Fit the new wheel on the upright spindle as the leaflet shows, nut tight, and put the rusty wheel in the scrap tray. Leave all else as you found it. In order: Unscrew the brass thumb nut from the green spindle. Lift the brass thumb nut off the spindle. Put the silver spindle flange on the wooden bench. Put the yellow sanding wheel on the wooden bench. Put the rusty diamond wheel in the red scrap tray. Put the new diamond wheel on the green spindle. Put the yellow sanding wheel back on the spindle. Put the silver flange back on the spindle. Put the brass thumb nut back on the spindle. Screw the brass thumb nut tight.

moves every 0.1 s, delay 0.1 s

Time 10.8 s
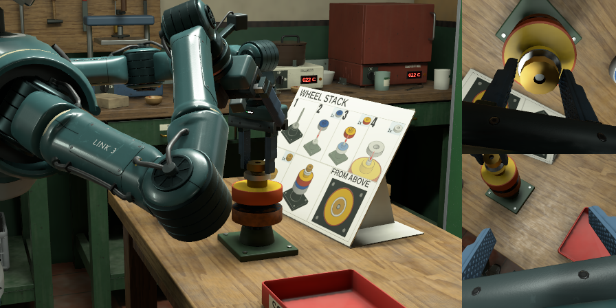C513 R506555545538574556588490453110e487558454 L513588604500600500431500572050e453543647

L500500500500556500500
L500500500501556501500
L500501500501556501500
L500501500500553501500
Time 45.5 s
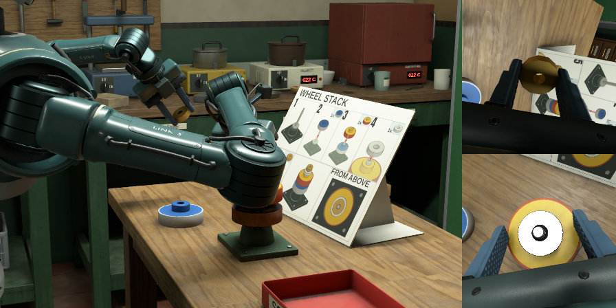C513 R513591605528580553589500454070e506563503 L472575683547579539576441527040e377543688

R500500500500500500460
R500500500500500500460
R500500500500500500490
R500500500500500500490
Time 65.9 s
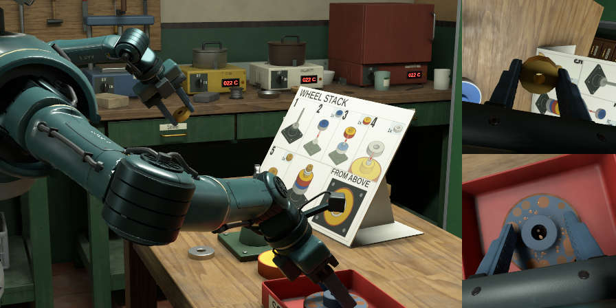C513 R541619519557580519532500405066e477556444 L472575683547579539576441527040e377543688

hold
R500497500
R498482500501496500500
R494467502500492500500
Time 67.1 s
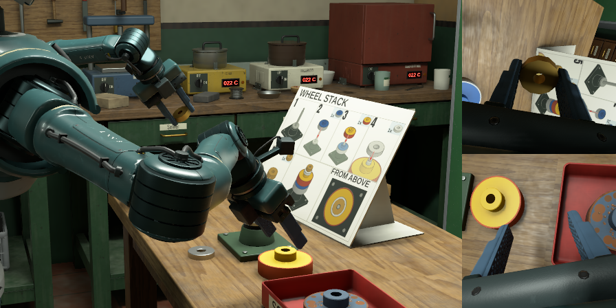C513 R520603546547580538563500423066e483557450 L472575683547579539576441527040e377543688

R466502548500488500500
R466502548500488500500e524519541
R466501548500488500500e523517545
R467501548500488500500e520516548
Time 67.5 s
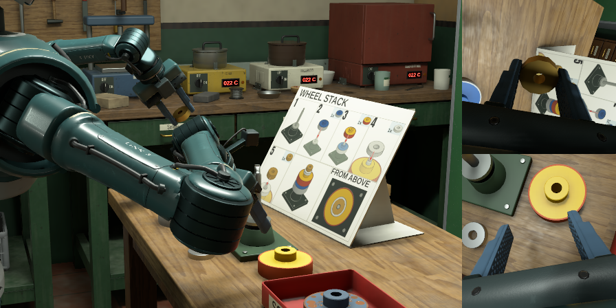C513 R504604569538580547578500437066e496568470 L472575683547579539576441527040e377543688

R469502549500487500500
R470501550500487500500
R472501551500488501500
R475501552500488500500
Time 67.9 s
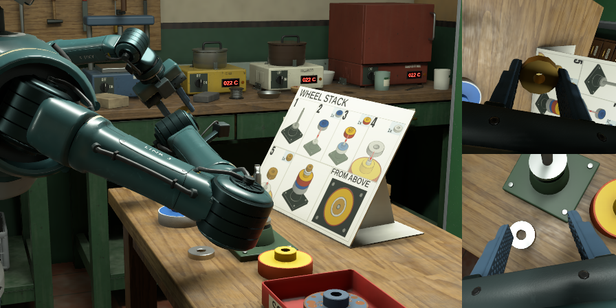C513 R492604588530580552587500450066e501573487 L472575683547579539576441527040e377543688

R477502553500487500500e504503552
R479501554501487500500e501499551
R481500555501487500500
R483500555500488500500
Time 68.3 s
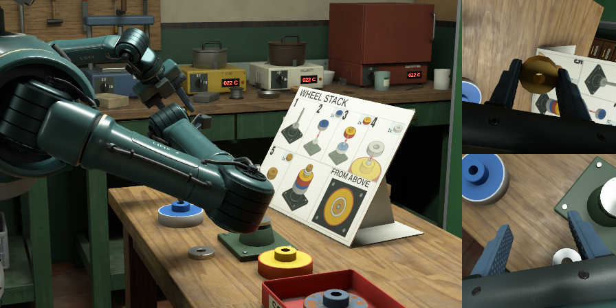C513 R482605614519580557595500469066e502575515 L472575683547579539576441527040e377543688

R485501555500488501500
R487501554501488501500
R489501547501489500500
R491500537501491500500
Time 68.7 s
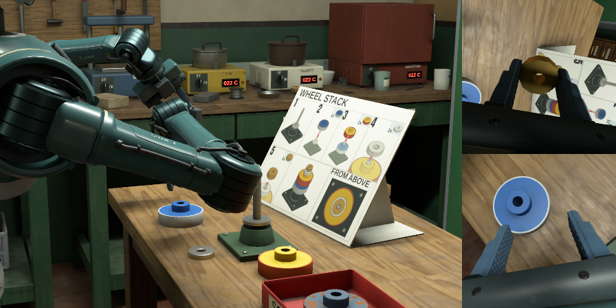C513 R476606634509580559599500484066e499574530 L472575683547579539576441527040e377543688

R496500521
hold
hold
R501500499500500500500
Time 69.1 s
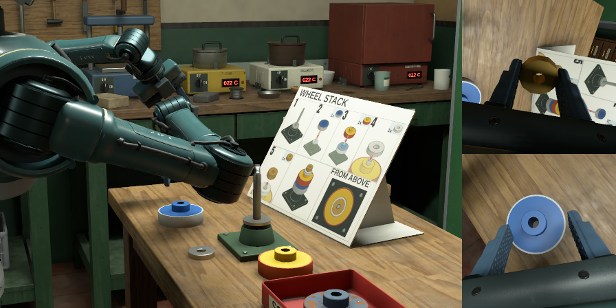C513 R475606641506580560600500490066e496572538 L472575683547579539576441527040e377543688

hold
R500501501
R496510507
R493519512
R493523513
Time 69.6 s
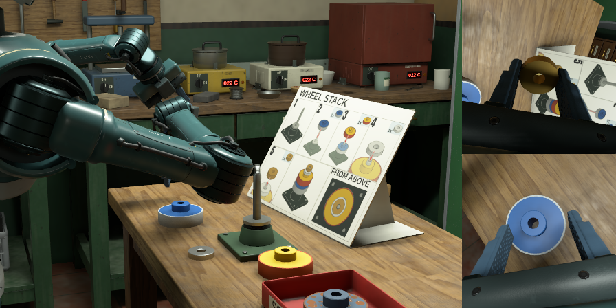C513 R474609643506580560600500490066e494574541 L472575683547579539576441527040e377543688

R495523510
R497521507
R499518504
R500511502
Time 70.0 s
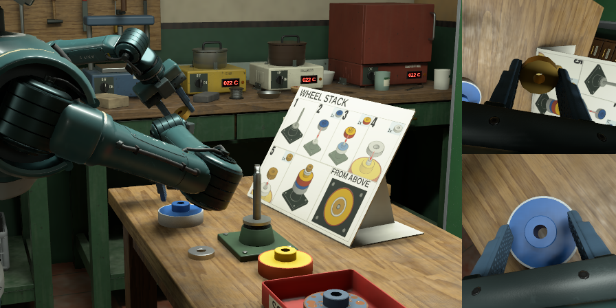C513 R472617647506580560600500490066e491577543 L472575683547579539576441527040e377543688

hold
hold
R500499499500500500460
R500500499500500500460
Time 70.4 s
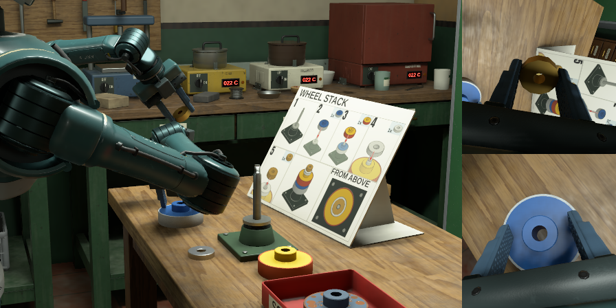C513 R472620647506580560600500490066e490578543 L472575683547579539576441527040e377543688

R500500500500500500460
R500500500500500500460
R500500500500500500460
R500500500500500500490
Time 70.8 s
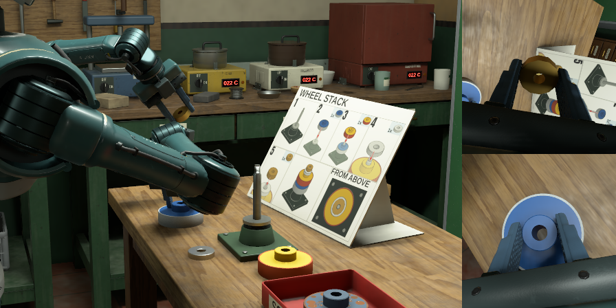C513 R472620647506580560600500490039e490578543 L472575683547579539576441527040e377543688

R500500500500500500490
R500500500500500500490
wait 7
R500500499
hold
hold
hold
R501482499500502500500
R503464497500505500500
R507448493501506500500
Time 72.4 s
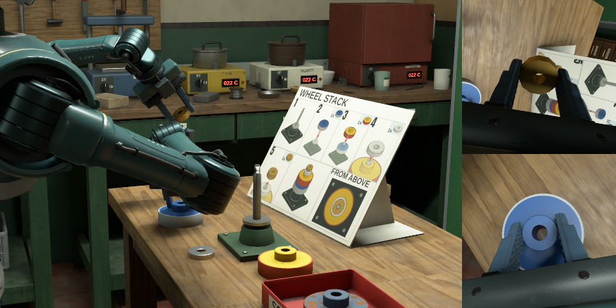C513 R472618647506580559599500489039e491578543 L472576683547579539576441527040e377543688

R512445488500507500500
R517445483500507500500
R519448480501507500500
R522450477501507500500
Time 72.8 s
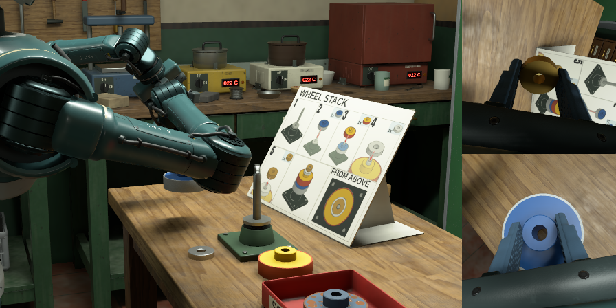C513 R478594641513580558598500478039e497566540 L472575683547579539576441527040e377543688

R525452475500507500500
R529459470500508500500
R533468465500508499500
R538479461501508499500
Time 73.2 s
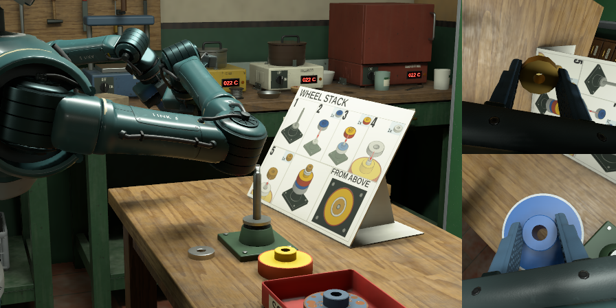C513 R489576630519580557595500468039e503558531 L472575683547579539576441527040e377543688

R540489459501507500500
R541496457500507500500
R539499459500507500500
R531506468500506500500
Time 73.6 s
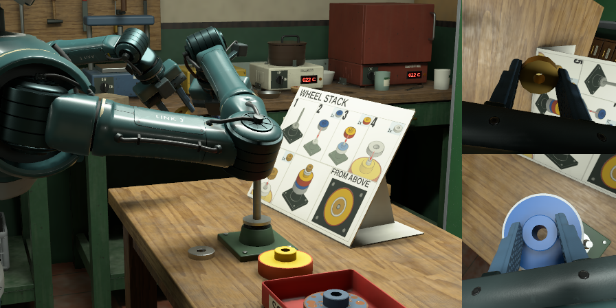C513 R506572612525580555591500458039e507558513 L472575683547579539576441527040e377543688

R521511478500504500500
R511508489
hold
hold
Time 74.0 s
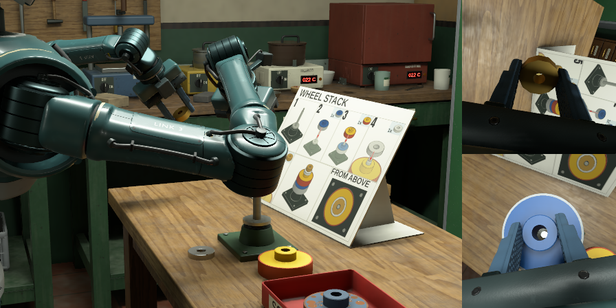C513 R514576604528580553589500454039e507560506 L472575683547579539576441527040e377543688

hold
hold
R499505500
R499511500
R499515500
